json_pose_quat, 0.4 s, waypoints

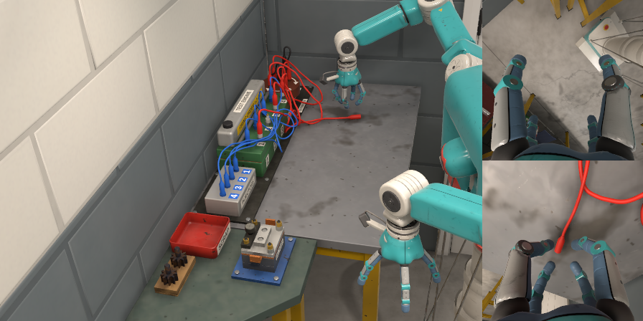R 323 -605 871, -6 -3 -100, -41 -91 5, 39, tips 0 -26 123, 26 0 123, 0 26 123, -26 0 123. L 328 346 984, 0 -1 -100, -1 -100 1, 126, tips 0 73 123, 73 0 123, 0 -73 123, -73 0 123. Base. Camera 528 1243 1881, 8 -83 -55, -100 -4 -9
{"right": {"position": [0.323, -0.605, 0.871], "rotation": [0.022, 0.976, -0.213, -0.028], "gripper": 0.039, "thumb": [0.000, -0.026, 0.123], "index": [0.026, 0.000, 0.123], "middle": [0.000, 0.026, 0.123], "ring": [-0.026, 0.000, 0.123]}, "left": {"position": [0.328, 0.346, 0.984], "rotation": [0.003, 1.000, -0.003, -0.002], "gripper": 0.126, "thumb": [0.000, 0.073, 0.123], "index": [0.073, 0.000, 0.123], "middle": [0.000, -0.073, 0.123], "ring": [-0.073, 0.000, 0.123]}, "base": [0.000, 0.000, 0.000]}

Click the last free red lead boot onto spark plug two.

{"right": {"position": [0.319, -0.604, 0.850], "rotation": [0.026, 0.936, -0.345, -0.060], "gripper": 0.040, "thumb": [0.000, -0.027, 0.123], "index": [0.027, 0.000, 0.123]}}
